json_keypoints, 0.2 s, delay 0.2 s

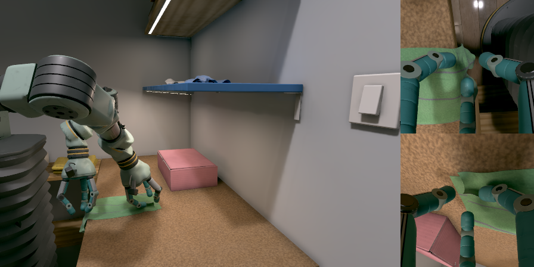R 541 -89 36, 39 24 -89, -74 66 -15, 33, tips 0 -25 146, 21 12 146, -21 12 146. L 338 -89 32, 1 -24 -97, -92 -39 8, 33, tips 0 25 147, 21 -12 146, -21 -12 147. Base. Camera 461 -870 385, 30 94 -17, 95 -31 1
{"right": {"points": [494.5, -118.3, 142.3, 561.0, -106.6, 39.6, 522.0, -72.0, 31.9], "thumb": [0.0, -24.6, 146.5], "index": [21.1, 12.3, 146.4], "middle": [-20.6, 12.4, 146.2]}, "left": {"points": [336.5, -59.8, 148.8, 314.0, -99.3, 34.6, 362.3, -78.9, 30.2], "thumb": [0.0, 24.7, 146.8], "index": [20.8, -12.2, 146.5], "middle": [-20.9, -12.1, 146.7]}, "base": [0.0, 0.0, 0.000]}

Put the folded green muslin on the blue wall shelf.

{"right": {"points": [492.4, -118.6, 177.7, 562.3, -109.9, 75.7, 516.5, -69.2, 66.6], "thumb": [0.0, -29.0, 146.5], "index": [24.6, 14.5, 146.4], "middle": [-25.1, 14.6, 146.2]}, "left": {"points": [336.5, -59.8, 184.8, 309.6, -101.0, 71.0, 366.5, -77.0, 65.8], "thumb": [0.0, 29.1, 146.8], "index": [25.3, -14.4, 146.5], "middle": [-24.4, -14.4, 146.7]}}
